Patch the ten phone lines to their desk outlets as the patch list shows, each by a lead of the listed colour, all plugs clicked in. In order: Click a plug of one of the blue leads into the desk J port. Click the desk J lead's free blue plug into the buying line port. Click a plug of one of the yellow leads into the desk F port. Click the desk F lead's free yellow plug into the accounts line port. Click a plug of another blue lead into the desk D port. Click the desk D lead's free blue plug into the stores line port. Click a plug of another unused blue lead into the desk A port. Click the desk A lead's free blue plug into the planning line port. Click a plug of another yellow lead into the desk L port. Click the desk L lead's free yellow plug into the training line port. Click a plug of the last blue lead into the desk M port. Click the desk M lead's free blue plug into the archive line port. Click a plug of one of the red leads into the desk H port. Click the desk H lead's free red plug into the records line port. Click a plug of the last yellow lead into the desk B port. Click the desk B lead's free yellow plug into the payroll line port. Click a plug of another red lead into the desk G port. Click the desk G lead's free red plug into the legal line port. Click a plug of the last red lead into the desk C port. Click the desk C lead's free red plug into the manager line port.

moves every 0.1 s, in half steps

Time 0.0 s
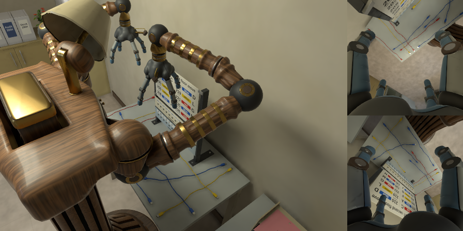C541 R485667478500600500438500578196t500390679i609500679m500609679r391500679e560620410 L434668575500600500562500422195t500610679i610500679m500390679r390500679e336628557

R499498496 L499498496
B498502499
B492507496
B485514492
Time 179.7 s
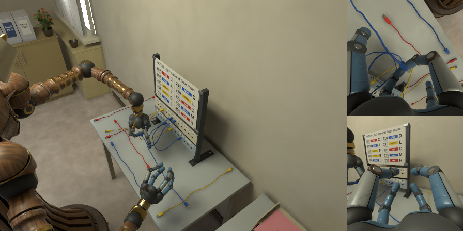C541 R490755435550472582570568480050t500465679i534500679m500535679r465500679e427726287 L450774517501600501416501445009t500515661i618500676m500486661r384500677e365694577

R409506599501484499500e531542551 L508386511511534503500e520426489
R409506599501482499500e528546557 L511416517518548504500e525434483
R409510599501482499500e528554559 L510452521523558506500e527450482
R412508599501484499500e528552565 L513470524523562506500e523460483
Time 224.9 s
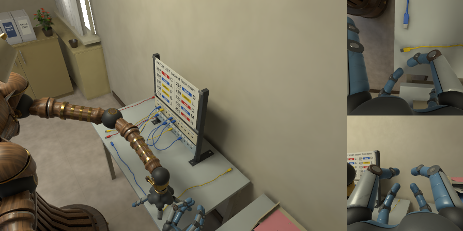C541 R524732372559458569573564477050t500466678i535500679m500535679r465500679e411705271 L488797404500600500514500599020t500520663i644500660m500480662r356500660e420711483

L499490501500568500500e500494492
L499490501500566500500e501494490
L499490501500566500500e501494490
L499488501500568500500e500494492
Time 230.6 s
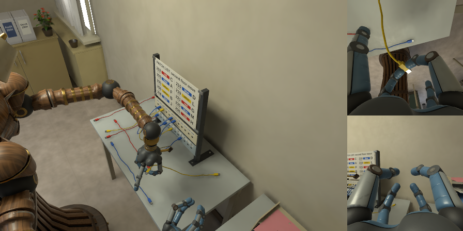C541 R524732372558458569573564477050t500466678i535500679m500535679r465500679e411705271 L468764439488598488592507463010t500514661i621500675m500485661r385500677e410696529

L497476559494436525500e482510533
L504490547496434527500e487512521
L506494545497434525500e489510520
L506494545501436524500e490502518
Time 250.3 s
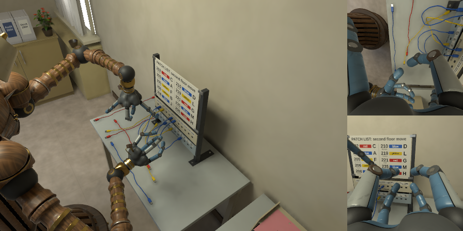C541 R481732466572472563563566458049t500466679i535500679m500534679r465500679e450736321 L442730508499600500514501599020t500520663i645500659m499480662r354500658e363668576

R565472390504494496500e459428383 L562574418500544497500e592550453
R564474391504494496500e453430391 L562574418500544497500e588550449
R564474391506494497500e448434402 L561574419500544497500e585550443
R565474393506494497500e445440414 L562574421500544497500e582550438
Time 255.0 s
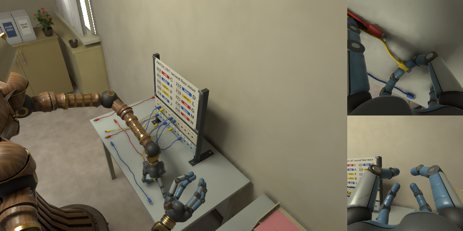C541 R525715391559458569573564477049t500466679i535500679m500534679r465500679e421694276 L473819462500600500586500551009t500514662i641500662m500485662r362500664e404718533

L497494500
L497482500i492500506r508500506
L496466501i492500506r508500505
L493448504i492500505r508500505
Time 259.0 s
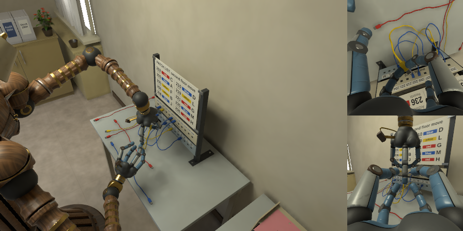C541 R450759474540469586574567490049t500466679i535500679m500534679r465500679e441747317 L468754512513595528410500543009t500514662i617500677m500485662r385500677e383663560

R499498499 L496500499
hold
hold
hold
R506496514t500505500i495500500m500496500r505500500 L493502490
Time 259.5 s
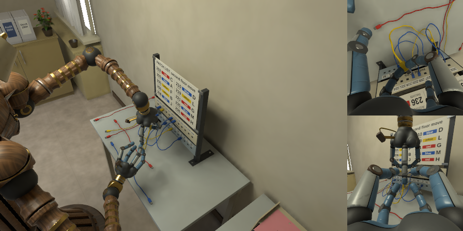C541 R451759474540469586574567490049t500466679i535500679m500534679r465500679e441746317 L468755511513595528410500543009t500514662i617500677m500485662r385500677e383663560

R511492531500502500500 L487504482
R518488550t500505500i495500500m500495500r505500500e514518545 L484508473
R524490564500502500500t500505500i495500500m500495500r505500500e518518558 L483510469
R527500564i496500500m500495500r505500500e517518559 L486510472
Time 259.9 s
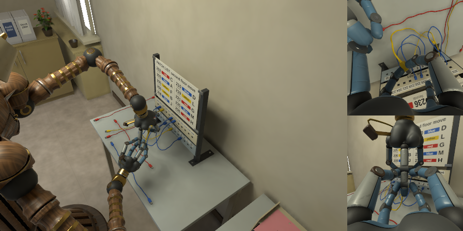C541 R455758484541469586574567489038t500472679i529500679m500529679r471500679e444750325 L465756506514595528410500543009t500514662i617500677m500485662r385500677e385664559

R521508555t500503498i496500498m500496498r504500498e511518554 L487506479
R516510544t500507496i489500495m500490495r510500495e508516542 L490502487
R513508535t500500501i499500500m500499500r501500500e507510535
R510502527t500498502m500502502r498500502e507506527
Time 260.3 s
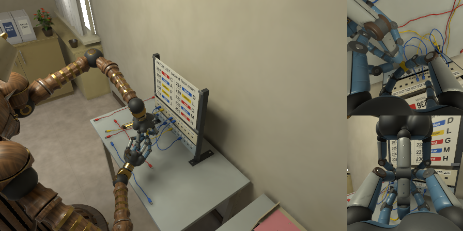C541 R460760493541469586574567489025t500478676i521500676m500522676r478500676e446753335 L464758503514595528410500543009t500514662i617500677m500485662r385500677e386664558

R507496518t500498502i503500503m500503503r497500503e506502520
Rt500504500i497500501m500498501r502500501e504500510
R500496500t500505500m500496500r504500500
Rt500505500i495500500m500495500r505500500
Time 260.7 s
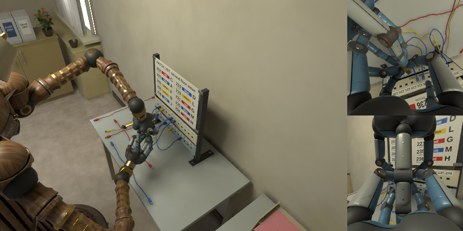C541 R462759497541469586573567489025t500479679i522500679m500523679r477500679e447753337 L464758503513595528410500543009t500514662i617500677m500485662r385500677e386664558

Rt500505500i495500500m500495500r505500500
Rt500505500i494500500m500495500r505500500
Rt500505500i494500500m500495500r505500500
Rt500505500i494500499m500495500r506500500
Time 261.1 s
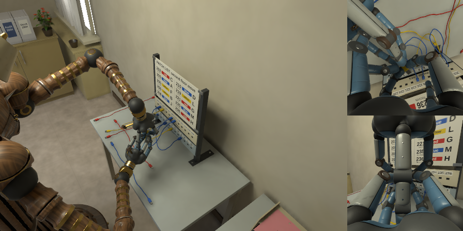C541 R462759497541469586573567489013t500485679i517500680m500517679r482500679e447753337 L464758503513595528410500543009t500514662i617500677m500485662r385500677e386664558

Rt500505500i493500499m500495500r500500499
Rt500500499i494500500m500494500
Rt500499499i494500500m500496500
Rt500507497i492500495m500492495r511500496
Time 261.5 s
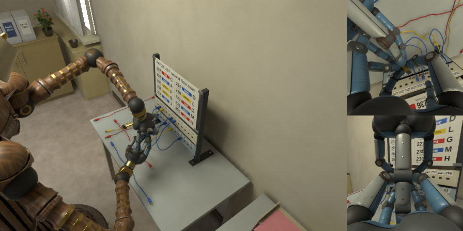C541 R462759496541469586573567489008t500486679i511499680m500513680r481500679e447753337 L464758503513595528410500543009t500514662i617500677m500485662r385500677e386664558

Rt500513494i485501489m500484489r520500491
Rt500517491i479501484m500478485r526501486
Rt500511494i485500490m500485490r517501490
Rt500511494i484500489m499483489r518501489
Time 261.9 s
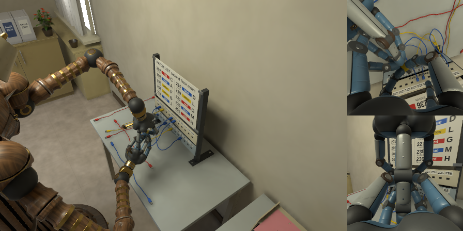C541 R461759496541469586573567489002t500491677i510501678m501512679r486499679e447753337 L464758503513595528410500543009t500514662i617500677m499485662r385500677e386664558

Rt500511493i481499488m499481488r520501488 L497498500497500500500
Rt500513492i479499486m499479486r522501486 L497498500486500506500
L497498500476500513500
L497498500465500516500
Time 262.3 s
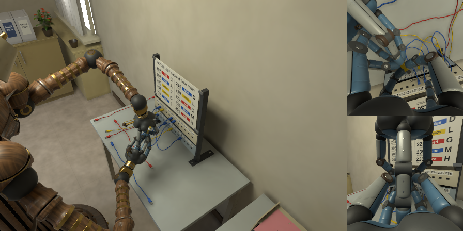C541 R461759496541469586574567489001t500492677i510501678m501512678r486499678e447753337 L464758503508598519410500543009t500514662i617500677m499485662r385500677e384668561

L497498500458500517500t500493495i499500500m501511492
L497498500462500516500t500498499m501504498
L497498500473500513500t500501500i501500500m501500500e496538510
L497498497484500507500t500501500i501500500m501499500
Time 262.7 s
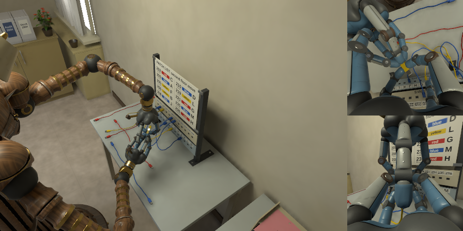C541 R461759497541469586573567489001t500492677i510501678m501512678r487499678e446753337 L464758502496600492410500543011t500515663i616500677m499484663r385500677e380678566

L497494497492500503500t500502499m501499499
Rt500510494i483499489m499482489r518501489 L497484500t500502499m501498499
Rt500508495i486499491m499485491r515502491 L499468504t500504500m500497499
R500494492 L499438507501502499500i505500497r494500497e499466496
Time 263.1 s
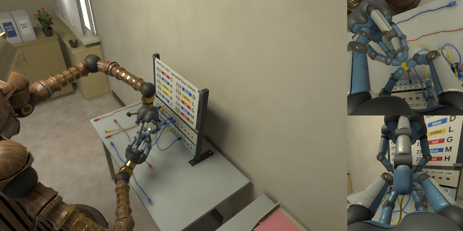C541 R462759497541469586573567489001t500492677i510501678m501512678r487498678e447753337 L464755502495599488410500543015t500517662i617500677m499482662r385500677e379678567

R504488482503500500500 L494416508501508499500i517500491m500499500r483500491e496454496
R511478466506500497500 L477416514506528494500t500501500i520500489r480500488e479458507
R518470451507500496500 L459430524510550487500i516500489r481500487e460462520
R525460435510498496500 L446446528517562483500i509500493r486500489e449464525
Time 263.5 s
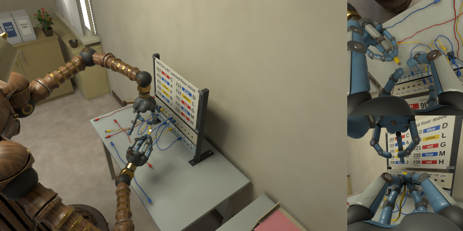C541 R465755489541466584574566491001t500491677i511501678m501512678r487498678e446750330 L460737506499600493421503561020t500520663i636500666m499480662r365500666e373667569

R531452424513498493500i485499491m499484490r516502491 L441456528523566480500i506500495r490500492e439466530
R535450414514498492500t500510494i482499489m499482489r518502489 L441462528525566480500i505500496m501499501e439470527
R538448411516498490500t500511493i480499488m499480487r520502488 L442462530525566486500i505500496e438472525
R538446411517498489500t500512493i480499487m499479487r520502487 L443462528521566493500i505500496e442478521
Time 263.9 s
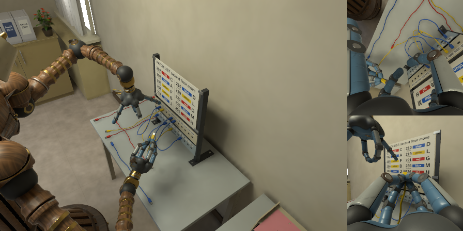C541 R472744471538455581578562498001t500491677i510501678m501512678r487498678e445738316 L447728514514599508462498592021t500520663i640500663m500480663r355500658e359660576

R538446411517498489500 L445462530517566503500i505500496r499500499e446488520
R538446411517498489500e493452453 L445462533510566513500i504500496e453498518
R538446411518498487500i482498488e492454458 L448464533500564520500i503500497e462506516
R538446411518498487500t500511493e489458463 L452466528494558523500e472512514
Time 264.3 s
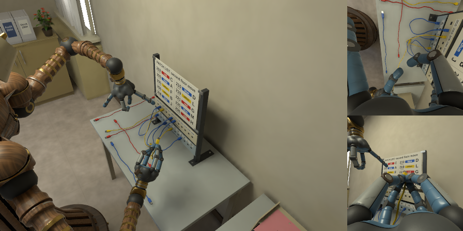C541 R480732450532443576583555507000t500492677i508502676m501512678r488496678e443727304 L436720521513599508513490599021t500520663i645500659m500480663r354500657e346658581

R538446411518498487500e487462465 L460470525492550523500e484518510
R537446409517498489500e487464467 L470480518490536518500e497516506
R537446409517498489500e486468472 L482488510492522514500
R537444409518498490500e486472475 L492492503
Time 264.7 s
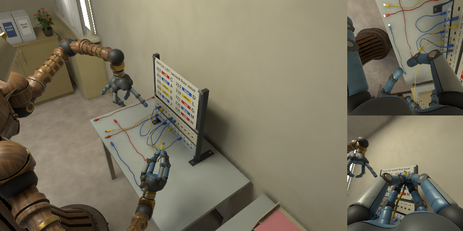C541 R488720430525432569587547514000t500492677i508502676m501512678r488496678e439717295 L429715525501600500542500591021t500520663i646500658m500480663r354500657e343661583

R535448417517500492500e487478479
R521468448511500494500
R506488483
hold
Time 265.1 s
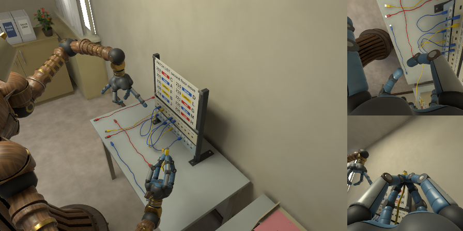C541 R493713418522427564589542518000t500492677i508502676m501512678r488496678e437713292 L429715524500600500542500591021t500520663i646500658m500480663r354500657e343661583

R497498503501500499500t500507496i489498493m499486491r513504492
L496500501
hold
hold
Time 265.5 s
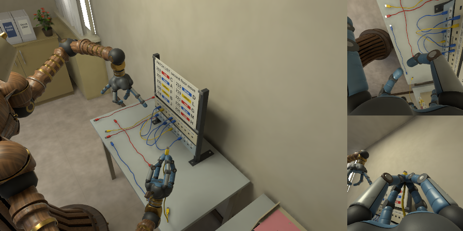C541 R493713418521426564589542518000t500492677i508502676m501512678r488497678e437714292 L429715525500600500542500591021t500520663i646500658m500480663r354500657e343661583

L497498500
hold
hold
hold
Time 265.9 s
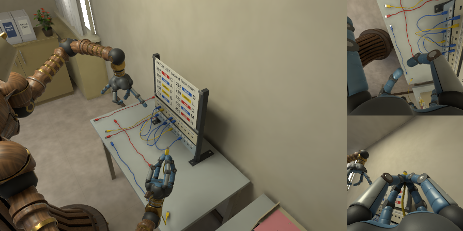C541 R493713418521426564589542518000t500492677i508502676m501512678r488497678e437714292 L429715525500600500542500591021t500520663i646500658m500480663r354500657e343661583

hold
R493500513497502500500
R487506530494506500500
R477512557489510503500e511516517
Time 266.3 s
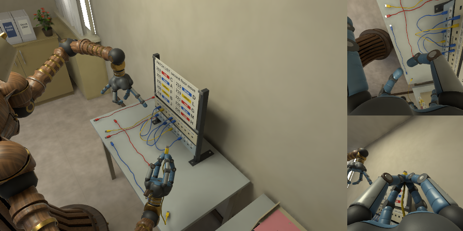C541 R492714421523427565589542516000t500492677i508502676m501512678r488497678e437715293 L429715525500600500542500591021t500520663i646500658m500480663r354500657e343661583

R470518581484512504500e517522525
R463522599480514506500t500508495i487498492m499484490r515503491e517534531
R459526609477518506500t500509494i485498491m499482489r517503490e516548538
R456526615475518506500t500511493i483498489m499480487r519503488e518552547
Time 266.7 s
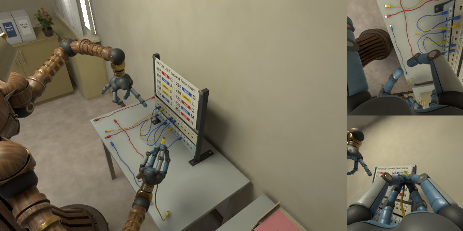C541 R486719442533437570589546499000t500492677i508502676m501512678r488497678e440723299 L429715525500600500542500591021t500520663i646500658m500480663r354500657e343661583

R456526615475518506500m499479487r520503488e518560555
R456528615475518506500e518566566
R456528615475518506500e521566581
R456528615476518507500e527558595
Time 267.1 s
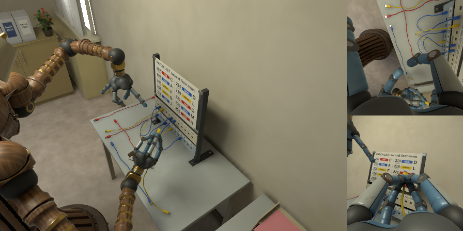C541 R479725465544450574586548481000t500492677i507502676m501512678r488496678e445737314 L429715525500600500542500591021t500520663i646500658m500480663r354500657e343661583

R456526615476518507500i483498488e534548610
R458528616473518507500e535540623
R462534612473518507500e530532632
R483552588469524508500e523522619
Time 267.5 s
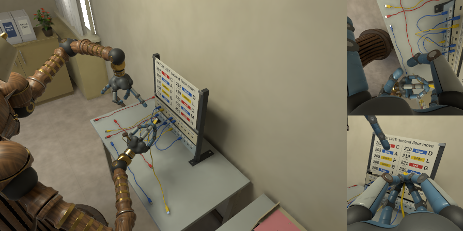C541 R471733493558468575578546459000t500492677i507502676m500512678r488496678e452747339 L429715525500600500542500591021t500520663i646500658m500480663r354500657e343661583

R510572555465528510500e514516593
R534584514465528510500e507508552
R552584482466526508500e503500517
R561584467469524508500e501498504
